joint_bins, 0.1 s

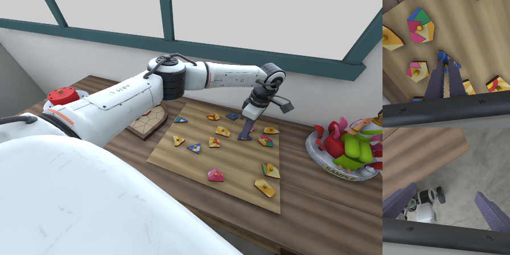R joints -3 106 14 126 -70 89 -116, 320 -366 184, 0 0 -100, -42 -91 0, 128. L joints 86 10 -94 54 -90 84 -53, 587 86 35, 0 0 -100, -99 11 0, 10. Torso joints 326. Base. Head 36 47. Camera 135 46 494, 55 40 -73, 58 -81 0

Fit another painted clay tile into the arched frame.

128 128 128 128 128 128 128 255 130 128 129 129 129 130 128 14 128 128 128 128 128 128
